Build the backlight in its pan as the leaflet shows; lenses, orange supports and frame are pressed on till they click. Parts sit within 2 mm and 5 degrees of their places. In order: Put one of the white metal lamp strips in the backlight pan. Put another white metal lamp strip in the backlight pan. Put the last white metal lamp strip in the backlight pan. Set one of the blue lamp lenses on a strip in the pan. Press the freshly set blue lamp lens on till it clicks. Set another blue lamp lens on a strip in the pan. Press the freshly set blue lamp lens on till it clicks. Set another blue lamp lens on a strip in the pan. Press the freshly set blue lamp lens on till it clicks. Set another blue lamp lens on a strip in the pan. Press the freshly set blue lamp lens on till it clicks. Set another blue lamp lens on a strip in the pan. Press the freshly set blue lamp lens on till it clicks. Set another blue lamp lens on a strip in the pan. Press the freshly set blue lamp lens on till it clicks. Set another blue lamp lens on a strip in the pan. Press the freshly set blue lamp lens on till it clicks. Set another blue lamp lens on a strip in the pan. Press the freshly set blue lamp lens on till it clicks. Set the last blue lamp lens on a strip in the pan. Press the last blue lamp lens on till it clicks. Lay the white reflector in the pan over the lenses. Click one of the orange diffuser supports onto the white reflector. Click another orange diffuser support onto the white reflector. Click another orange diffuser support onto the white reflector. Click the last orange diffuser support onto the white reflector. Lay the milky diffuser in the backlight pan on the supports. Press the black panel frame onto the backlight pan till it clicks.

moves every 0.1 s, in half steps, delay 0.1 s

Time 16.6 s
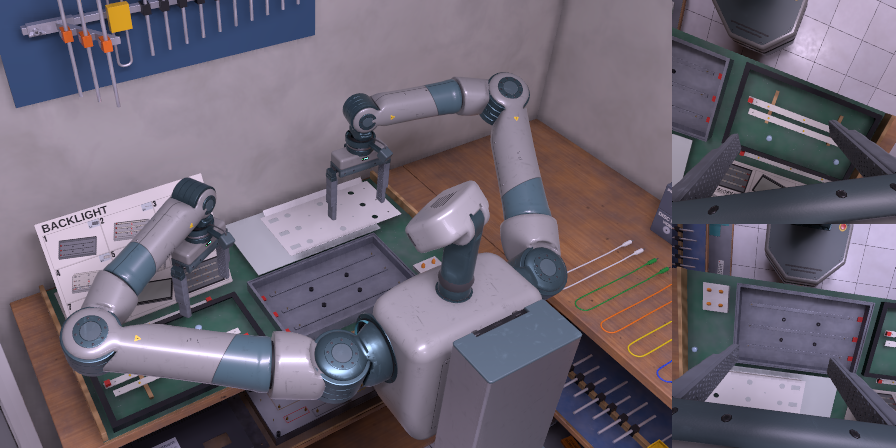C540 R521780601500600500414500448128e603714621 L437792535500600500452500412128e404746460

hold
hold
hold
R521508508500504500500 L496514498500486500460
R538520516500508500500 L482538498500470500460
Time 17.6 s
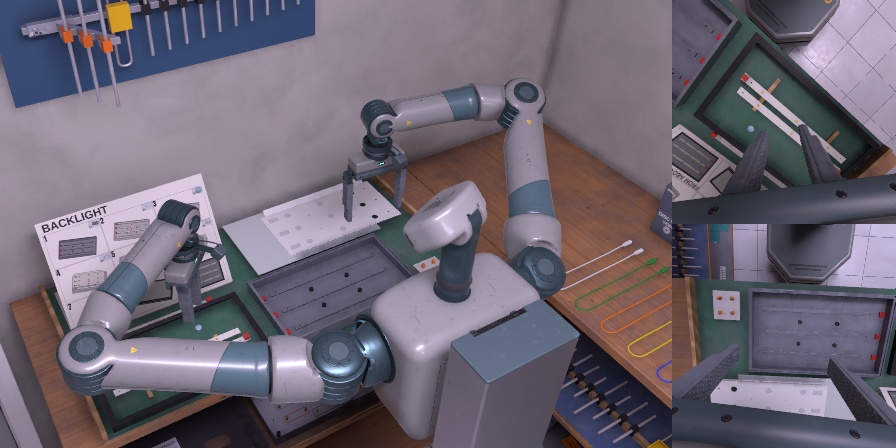C540 R537790609500600500409500459128e620720624 L427810535501600499497499400025e403754455

R618564556500524500500e623556504 L437616494502408502500
R618564556500524500500e620558498 L445608496502420502500
R620564556500524500500e618560490 L455600497502436502500
R620564556500524500500e615562484 L470586497500456502500
R620564556500524500500e612558476 L482574498500472502500
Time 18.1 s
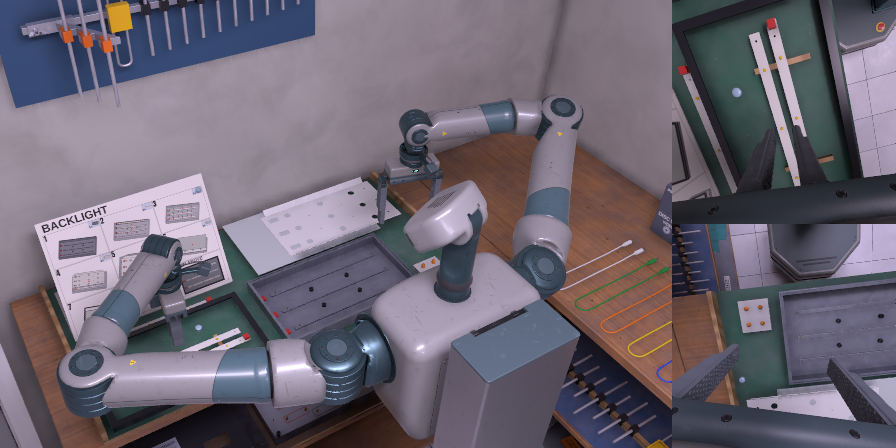C540 R559803620499600500403499474128e645732623 L416831534500600500547500412024e403762451

R618564556500526500500 L492560499
R618564556500524498500 L498550498
R614562555502524498500 L500532498502498500500
R610558551502522498500 L500518498
R591548541502520500500
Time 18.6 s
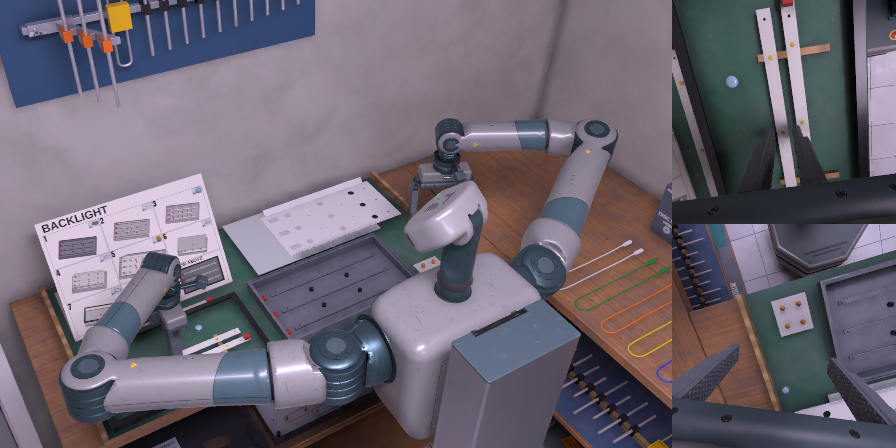C540 R581815631500600500400499490128e666744617 L415841534500600500553500415024e403765450

R570536531502514500500
R542520518
R521510510
R508502503500502498500
hold
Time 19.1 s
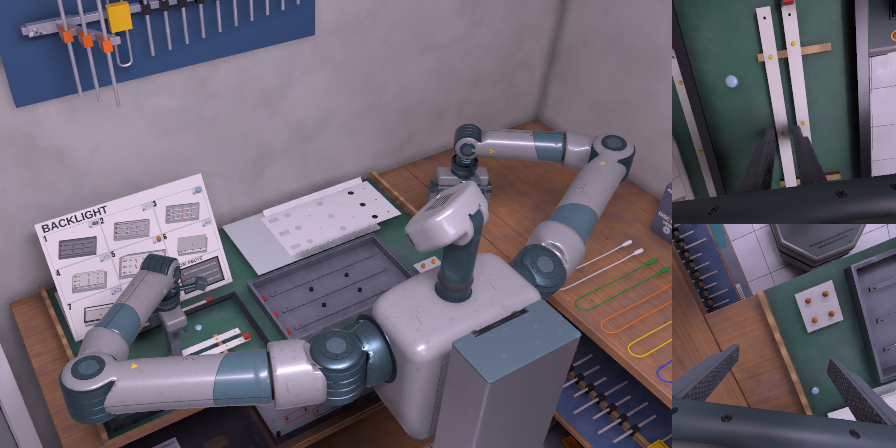C540 R590820636500600500400500496128e673748613 L415841534500600500553500415024e403765450

R502498498
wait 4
R500498496 L500498498
hold
hold
hold
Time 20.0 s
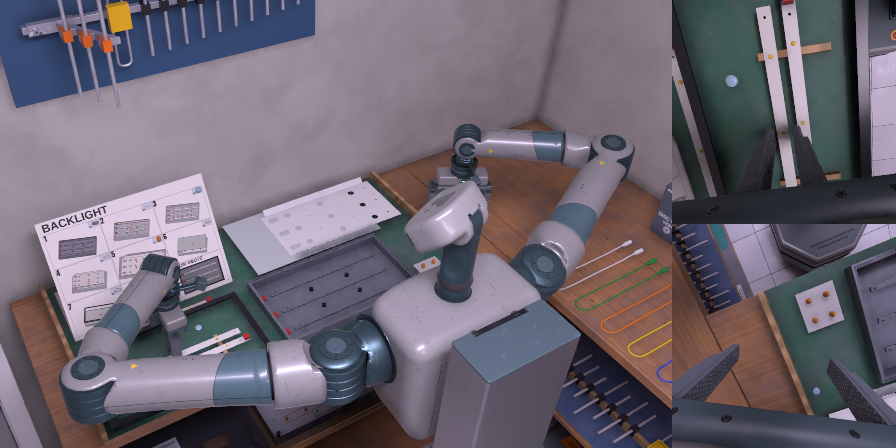C540 R590820635500600500400500497128e672748613 L415841534500600500553500415024e403765450

hold
L498506500
L496514500
L496520500
L498520500
L500514500
hold
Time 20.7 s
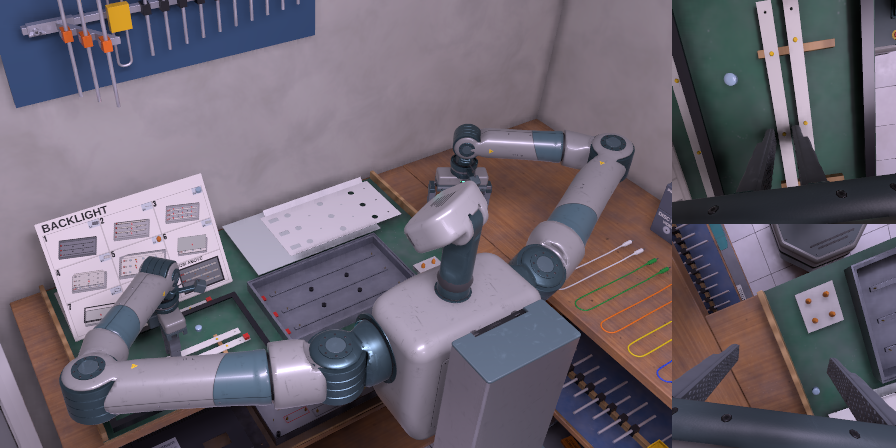C540 R590820635500600500400500497128e672748613 L414844535500600500553500415024e403766451

hold
hold
L502498498500500500476
hold
hold
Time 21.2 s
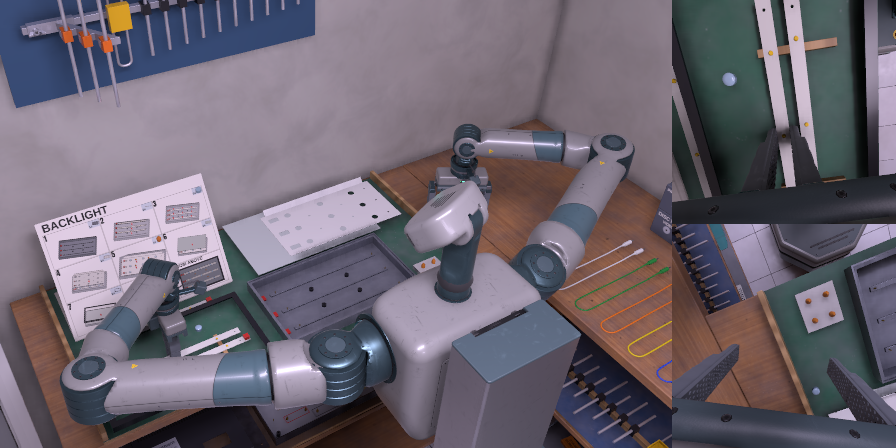C540 R590820635500600500400500497128e672748613 L414845535500600500553500415017e403766451

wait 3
L502478498
L504458502
L524440518
Re496500502 L548438537e495476551
R502498500 L575452561e494478583
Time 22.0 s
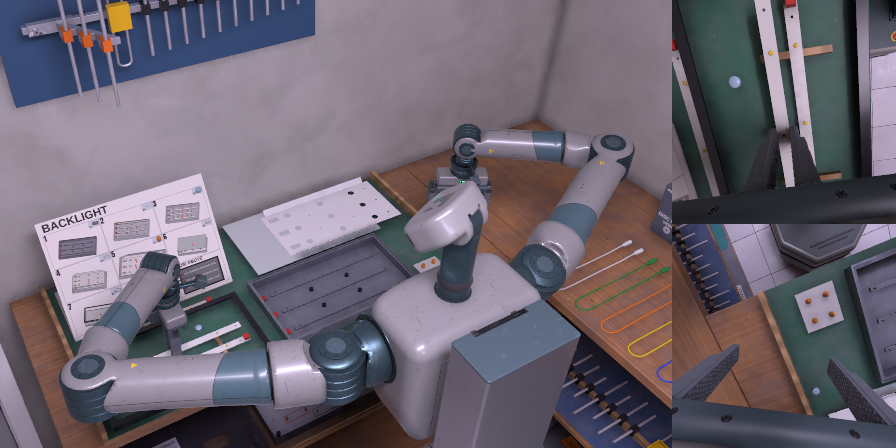C540 R590820635500600500400500497128e672748613 L417838537500600500553500415017e403764453

R502498500 L594472579e497482611
Re498492500 L607488588
L612496591
L614496593
L614498591
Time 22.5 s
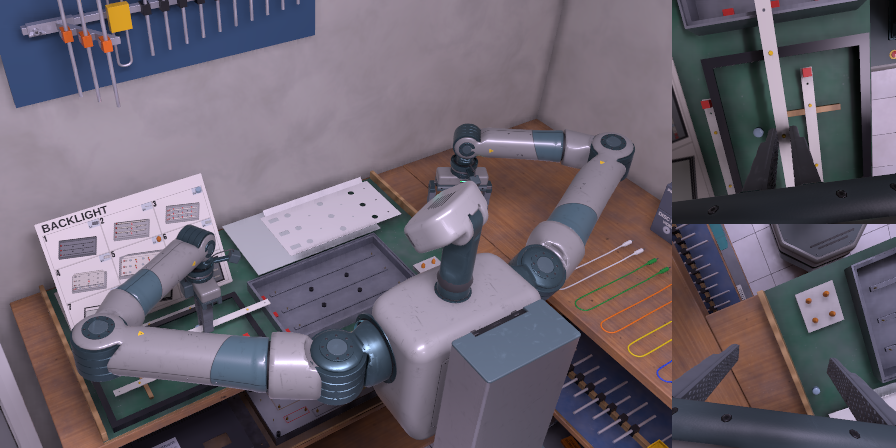C540 R590820635500600500400500497128e672747613 L438834555500600500553500415017e403761476

L614498593
L614500593
L614498593
L614498593
L614498593
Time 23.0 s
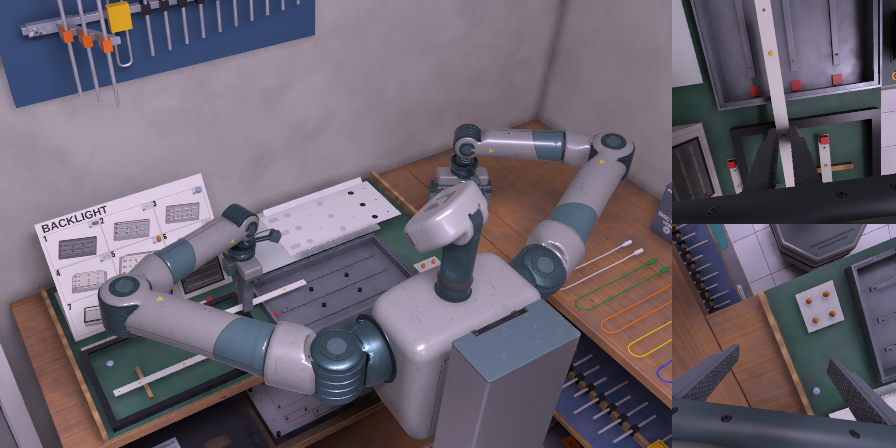C540 R590820635500600500400500497128e672747613 L460835574500600499553499415017e410762503

L614498593e566498632
L614498593
L612498591
L612498591
L612500591
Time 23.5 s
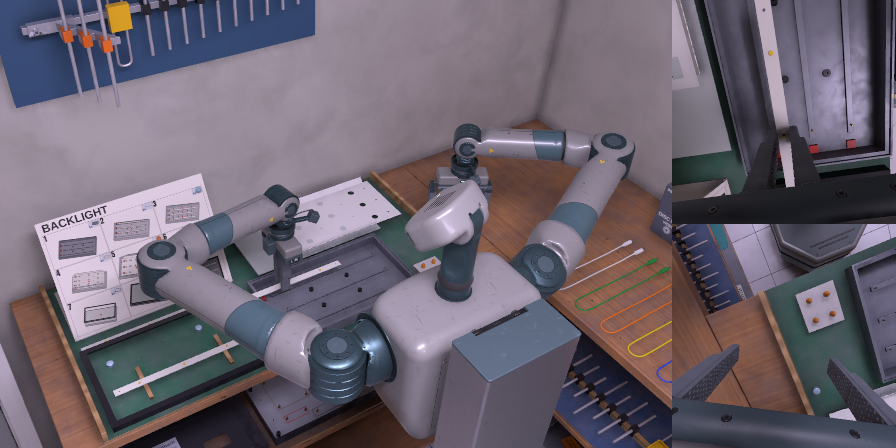C540 R591820636500600500400500497128e672747613 L482835593500600499553499415017e424762528

L612498589
L605502586
L588512569
L566526552
L539538530
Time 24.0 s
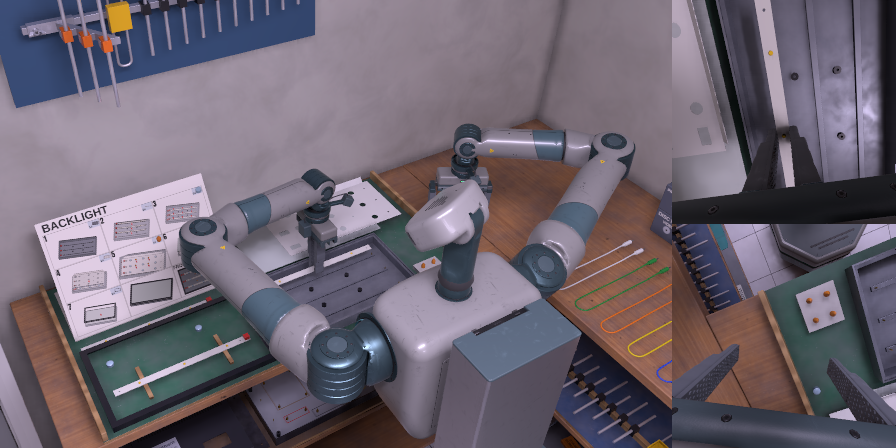C540 R591820636500600500400500497128e672747613 L499836607500600499553499415017e440764546

L520542514
L507530505
hold
L500506498
hold
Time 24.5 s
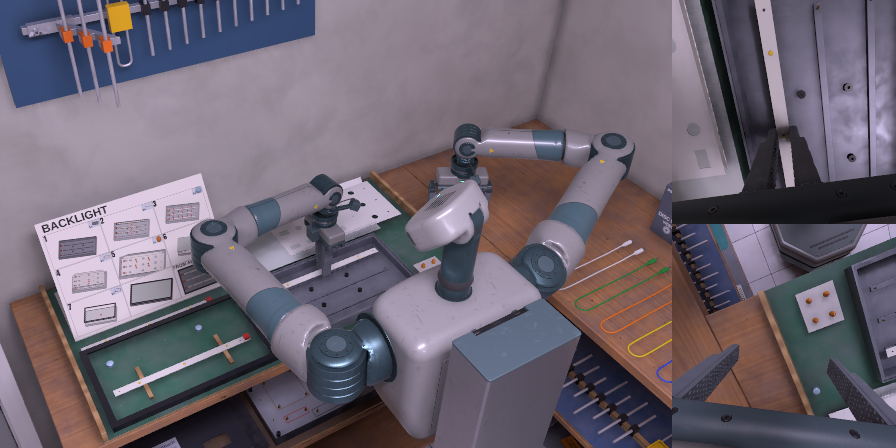C540 R591820635500600500400500497128e672747613 L502842609500600500553500415017e443767548

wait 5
L498498496
hold
hold
hold
hold
L498498498
L496500496
L496504496
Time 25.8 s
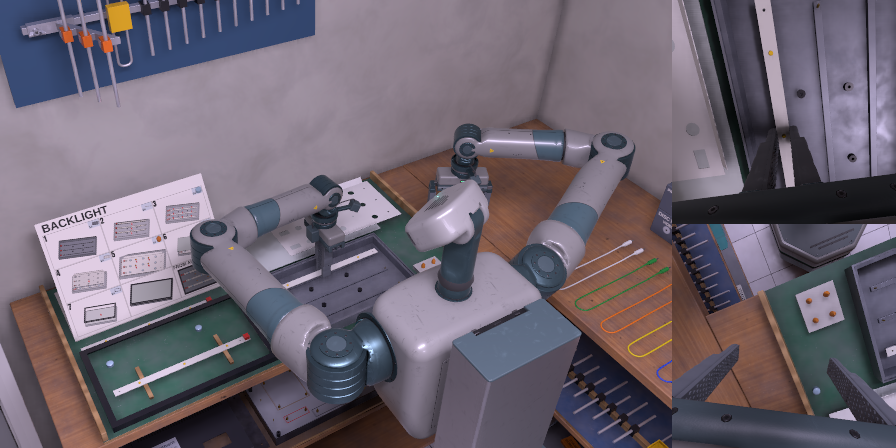C540 R591820636500600500400500497128e672747613 L502842609500600500553500415017e443768547

L496508496
L498510498
L498510498
L500508498
hold
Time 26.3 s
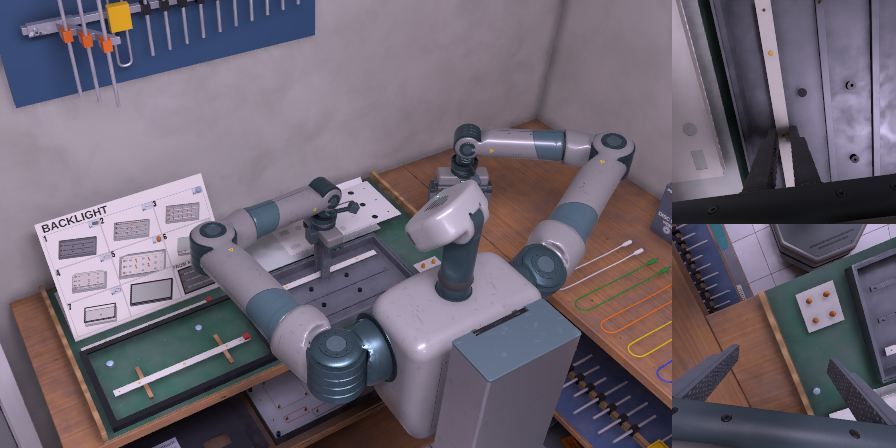C540 R591820635500600500400500497128e672747613 L501844609500600500553500415017e442769547

hold
hold
L500498498500500500511
hold
hold
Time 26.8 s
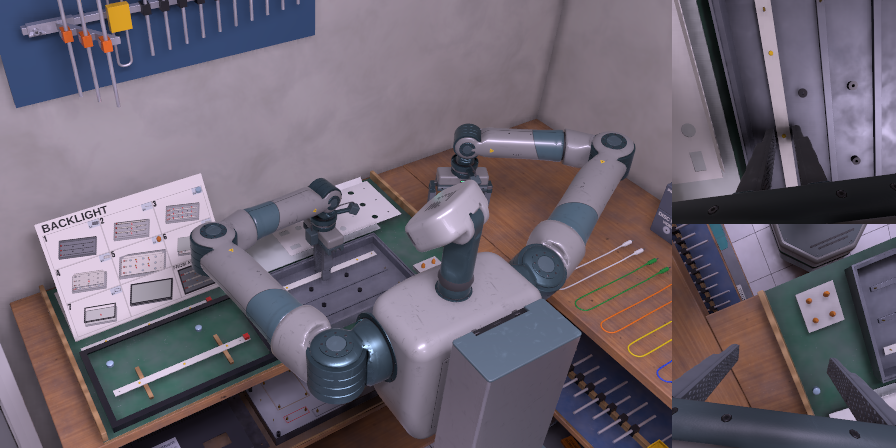C540 R591820636500600500400500497128e672747613 L501845609500600500553500415028e443769547

L500498496
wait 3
L500476498
L498454496
L484428484
L466420465
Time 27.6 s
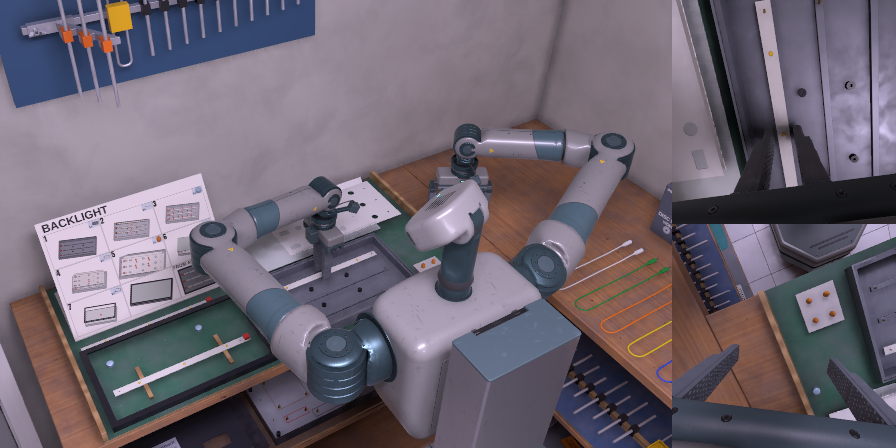C540 R591820636500600500400500497128e672747613 L501841609500600500553500415028e442766547

L439436438e438458444
L419460416500500500503
L403482399
L396492392
L394498390
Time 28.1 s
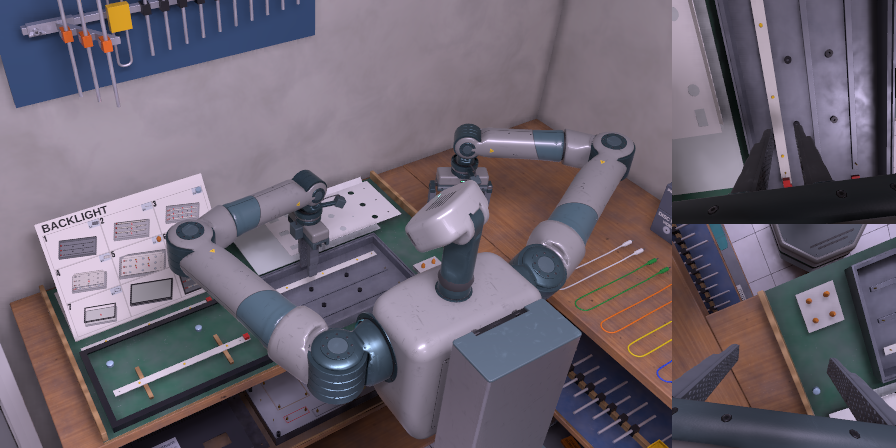C540 R590820635500600500400500497128e672747613 L486831593500600501553501415031e427760532

L394498390
L394500390
L392500390e428498367
L392500388
L392498388
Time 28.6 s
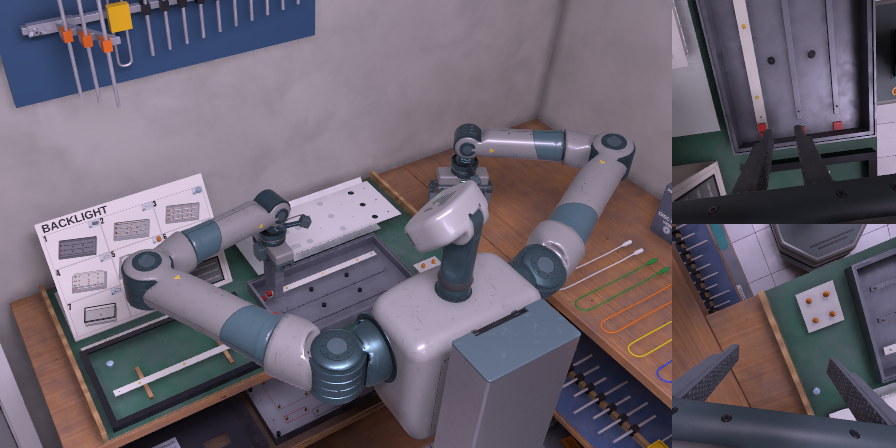C540 R591820636500600500400500497128e672747613 L465831573500600501553501415031e411760506

L394498388
L394498390
L394498390
L394498390
L394498390e487500353
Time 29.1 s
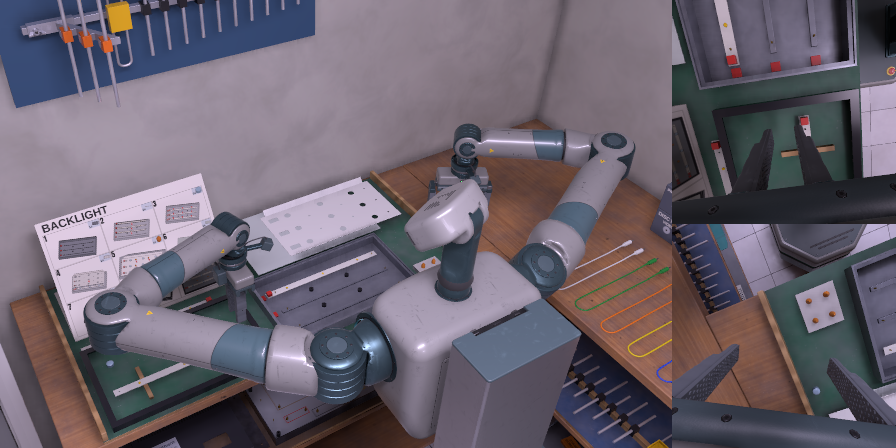C540 R590820635500600500400500497128e672747613 L446831554500600500553500415031e403761477

L395500392e493500352
Re498504502 L399504398
L408510405
L430526427
L453538451
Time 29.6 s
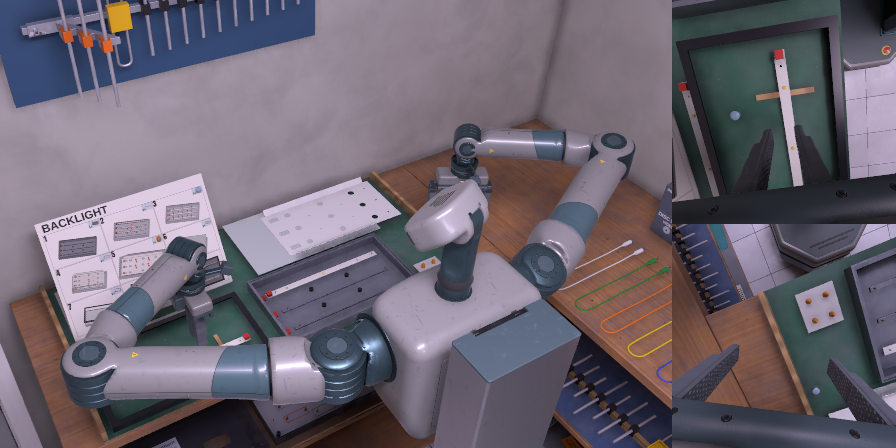C540 R590820635500600500400500497128e672747613 L426832534500600500553500415031e403763450

L475546472
L488548485
L495534494
hold
hold
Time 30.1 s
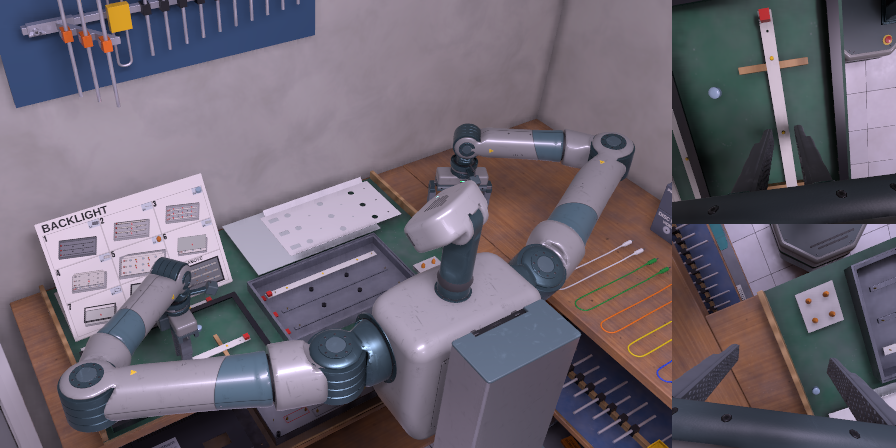C540 R590820635500600500400500497128e672747613 L422841529500600500553500415031e404766446

hold
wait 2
L502498498
L504498498
hold
hold
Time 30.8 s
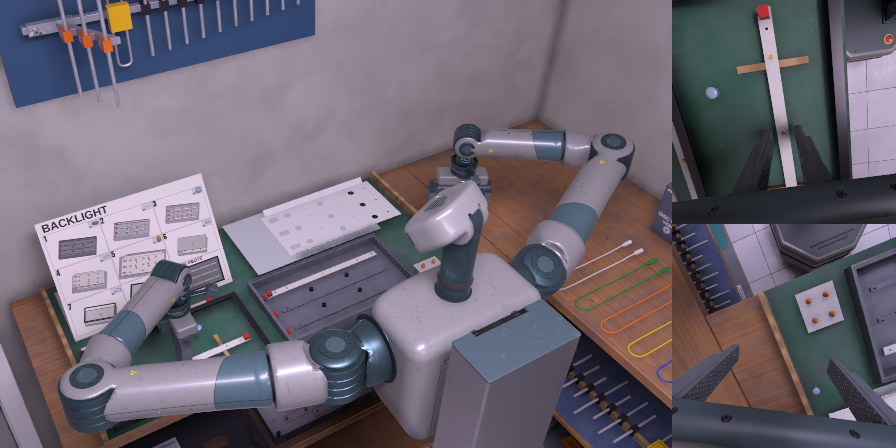C540 R590820635500600500400500497128e672747613 L422841529500600500553500415031e404766446

hold
L500506500e499496506
L498514500
L496520500
L498520500
L500514498
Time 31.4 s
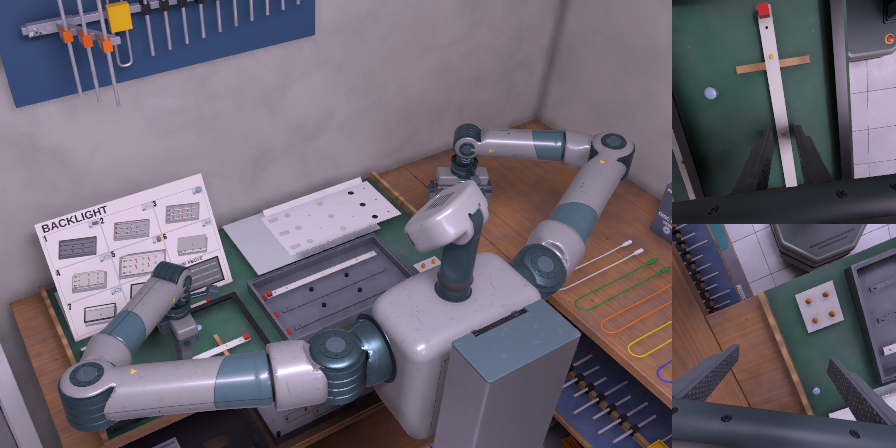C540 R590820635500600500400500497128e672747613 L421843529500600500553500415031e403766447

hold
hold
hold
L500498498500500500469
hold
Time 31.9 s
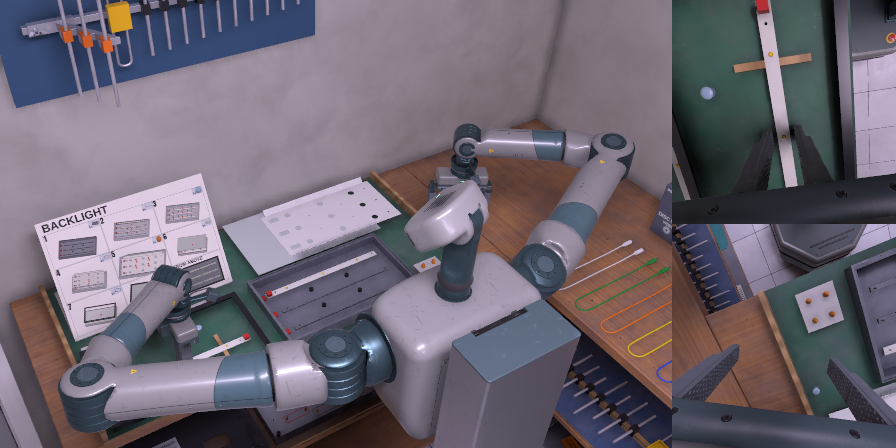C540 R590820635500600500400500497128e672747613 L421845529500600500553500415029e403766447

hold
hold
L502498500
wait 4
Le498492502
Re494500503 Le498482504
Re496502502 Le499474506
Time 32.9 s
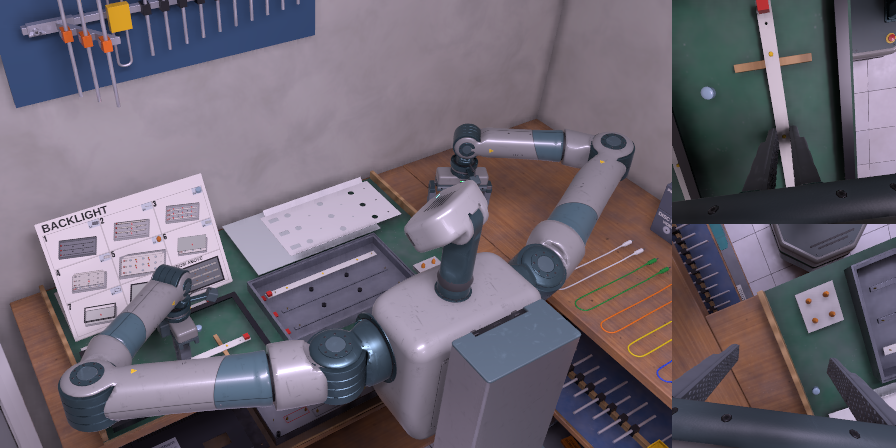C540 R590820635500600500400500497128e672747613 L421845529500600500553500415017e403765447

Le501470506
Re498504502 Le499470508
Le499468508
L502480498
L504458500500498500500
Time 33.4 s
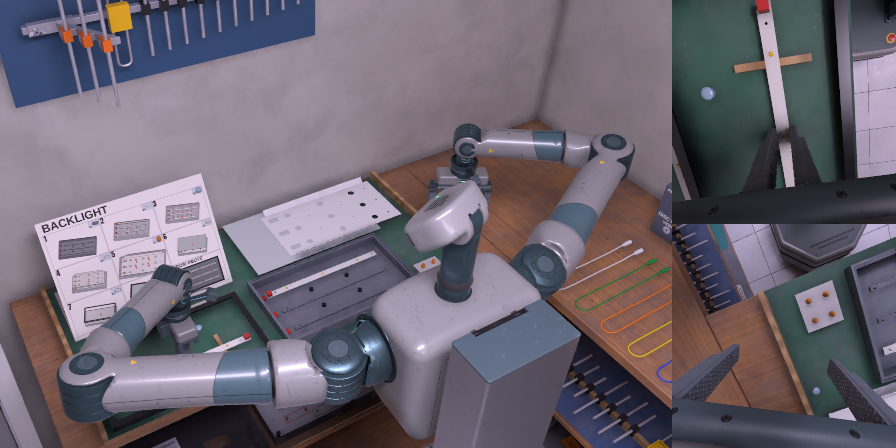C540 R590820635500600500400500497128e672747613 L421844529500600500553500415017e403759448

L522442514500480500500
L545438530500456500500e496472541
L569452549500430500500e495468573
L587470562500414500500
L595486569500404500500
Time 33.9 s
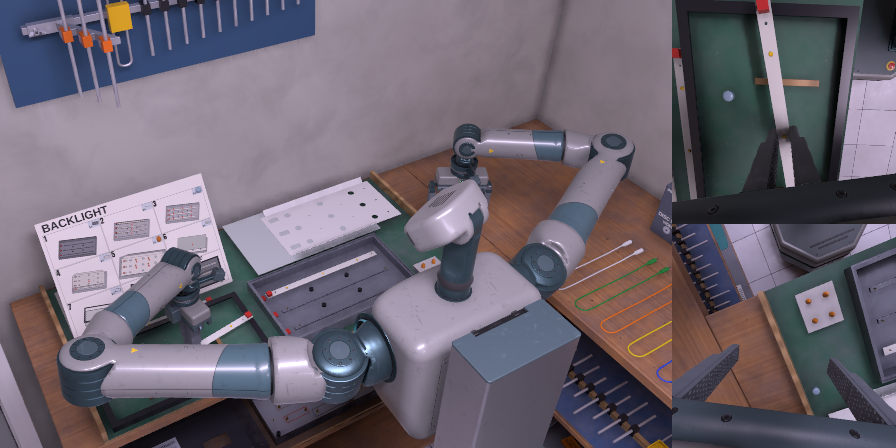C540 R590820635500600500400500497128e672748613 L432835537500600500580500440017e403754456

L600494570500400500500
L600498570502398500500
L602498570502398500500e513482623
L604500572502398500500e519482629
L604500572502398498500e525486628
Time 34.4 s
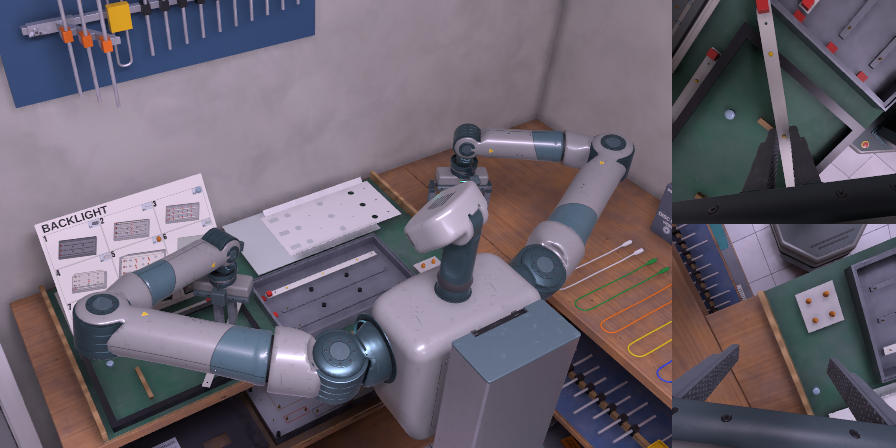C540 R590820635500600500400500497128e672748613 L449834550499600500600501497017e404751480

L604500572502398498500e533486629
L602498572502398500500e539490629
L602498570502398500500e545492626
L600498570502398500500e551496623
L602498570502396500500e557496621
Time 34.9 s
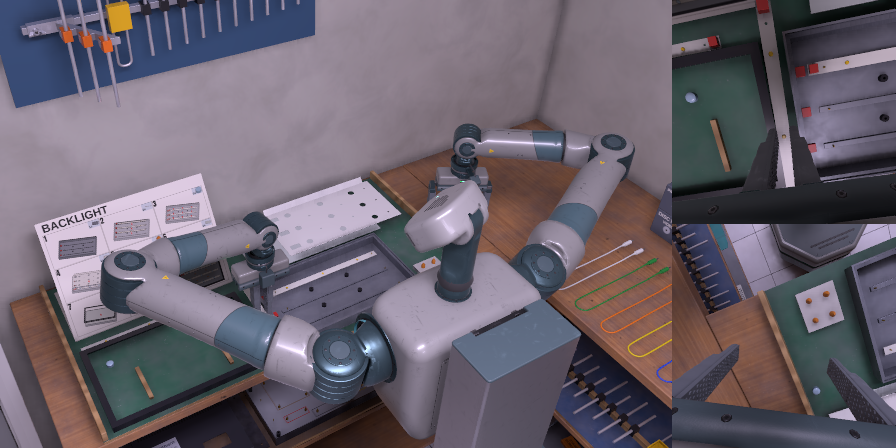C540 R591820635500600500400500497128e672748613 L469835564499600500579501561017e412748505

L602498572502396498500e562494616
L602498572502396498500
L602498572502398500500
L602498570502398500500e579488607
L600498570502398500500e585484602
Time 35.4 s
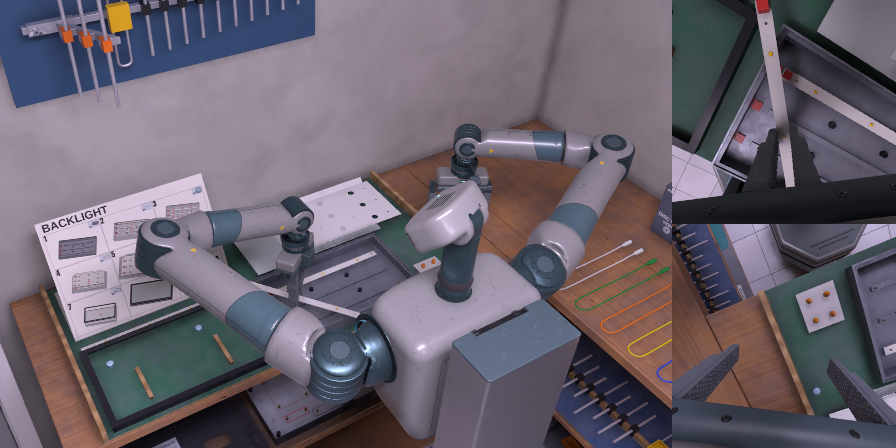C540 R591820636500600500400500497128e672748613 L489835579499600500521501598017e425747527

L591498563502406500500e581480588
L580500556502416500500
L575500549500426498500e583450566
L572508533498444496500e617382560
L551510527500456498500e656320550
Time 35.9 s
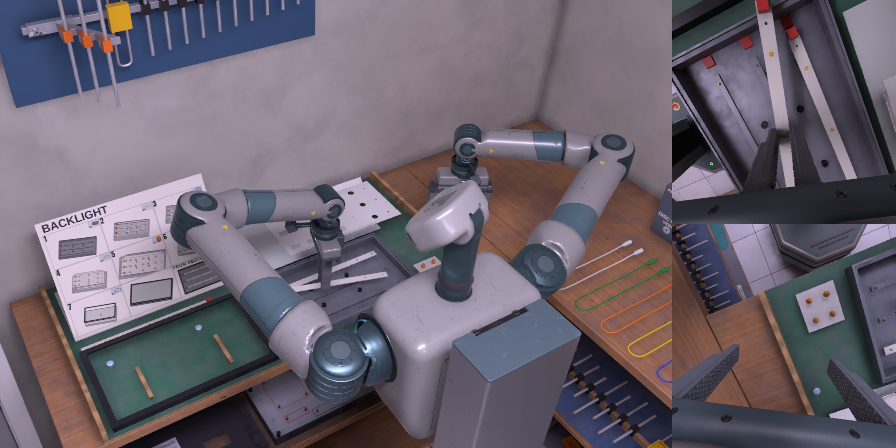C540 R590820636500600500400500497128e672748613 L505835590500600499466501594017e442738543

L531514525502464500500e658330536
L515514527504468502500e635378526
L504522520504476502500e595440522
L501532512e563480524
L498528504e536498518
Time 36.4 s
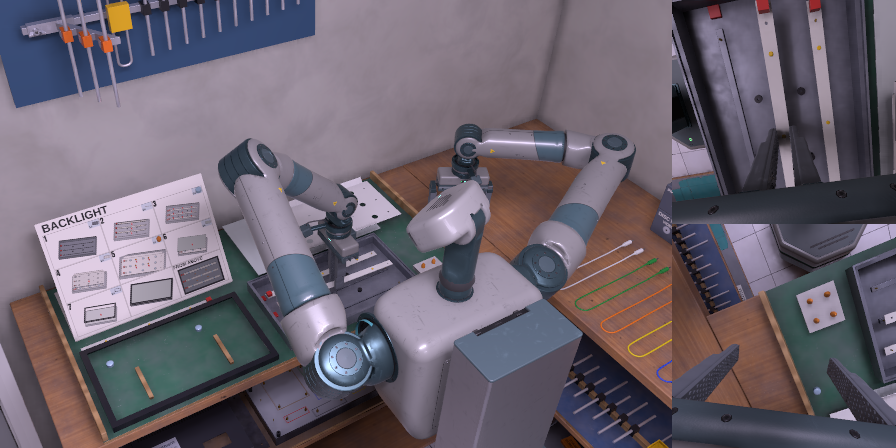C540 R591820635500600500400500497128e672748613 L510840594500600500448500586017e466715549

L500518500
hold
hold
hold
hold
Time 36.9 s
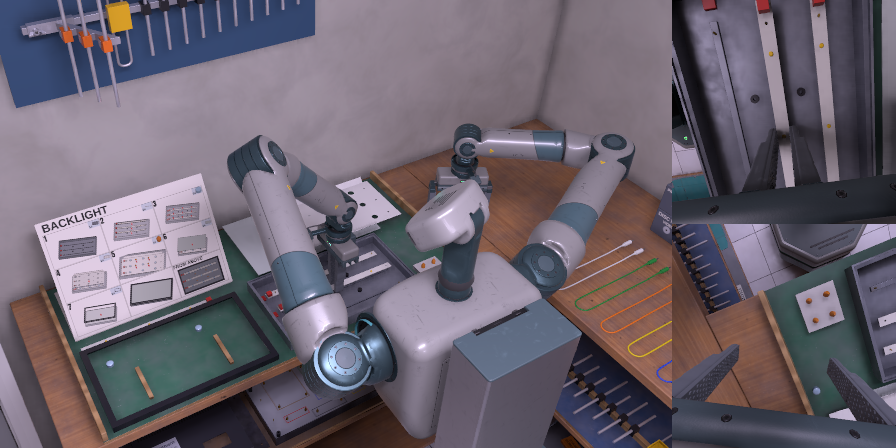C540 R591820636500600500400500497128e672748613 L510842595500600500448500585017e469715550

hold
hold
hold
L498498496
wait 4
L500500498500498500500
L500502496
L500506496e509504505
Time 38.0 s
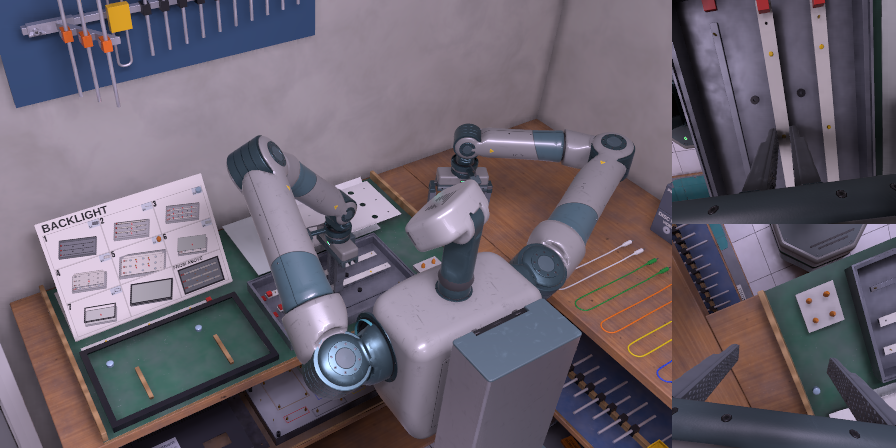C540 R591820636500600500400500497128e672748613 L510842595500600500447500585017e468715550

L498510496
L498512498
L500512498
hold
hold
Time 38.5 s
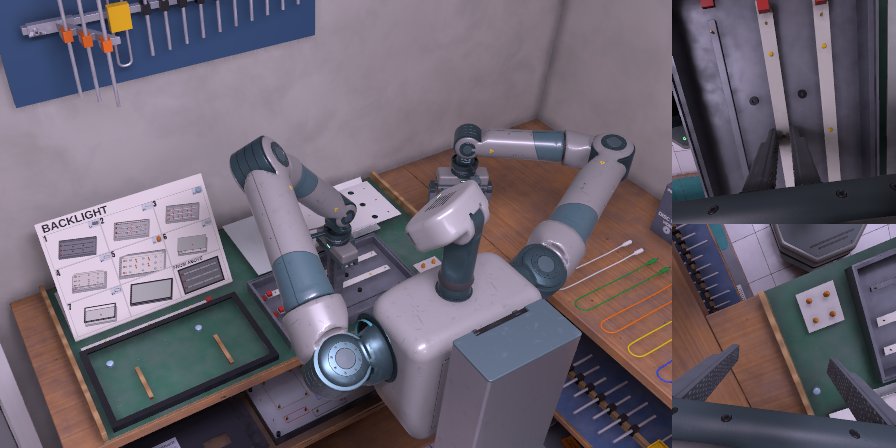C540 R591820635500600500400500497128e672748613 L510845595500600500447500585017e470716551

hold
L500502496500498500511
hold
hold
L500498498
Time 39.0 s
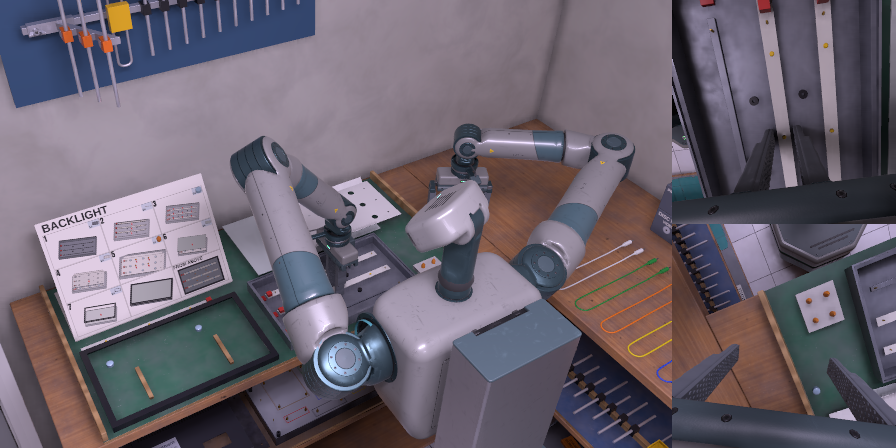C540 R591820635500600500400500497128e672748613 L510845595500600500446500584028e470716551

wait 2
L500478498
L496456496
L481430494
L461420488
L426434479500502500500
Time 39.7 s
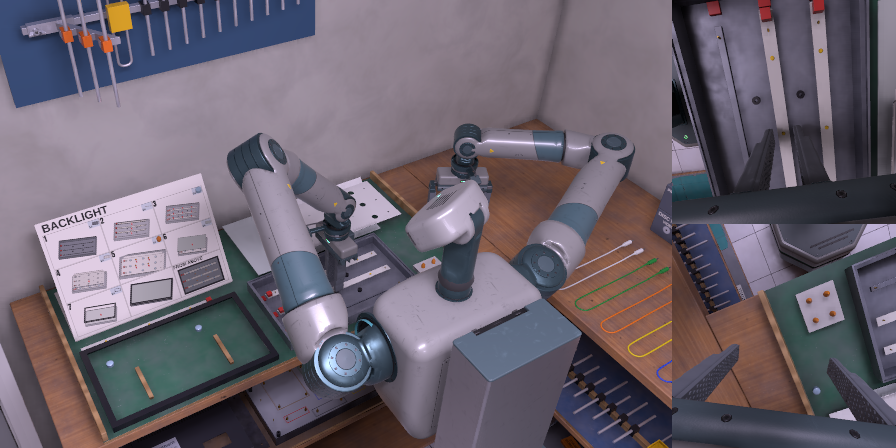C540 R591820636500600500400500497128e672748613 L508837594500600500446500584028e467711547

L394458471500502500494
L372482465
L361492462500502500500
L359496462
L359498462500504500500
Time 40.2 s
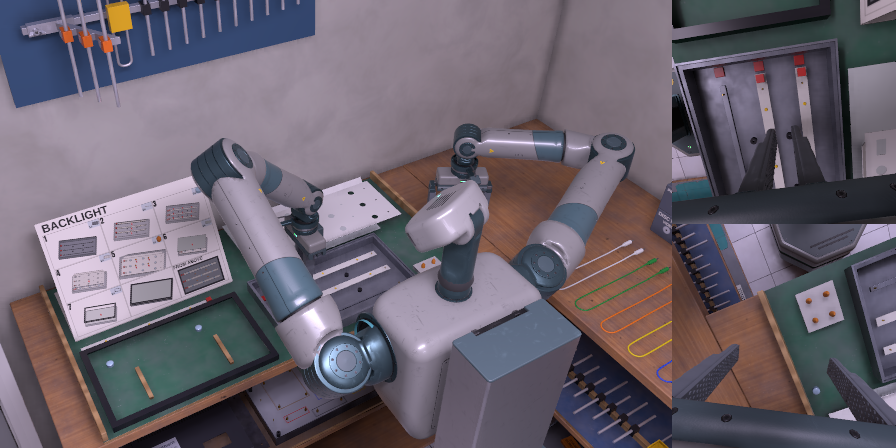C540 R590820636500600500400500497128e672748613 L484832589500600500448500585022e450708533

L359498462e389540419
L357500462e374566408
L357500462500502502500e367590399
L355500460500502502500e375602394
L355498460500502502500e389604393
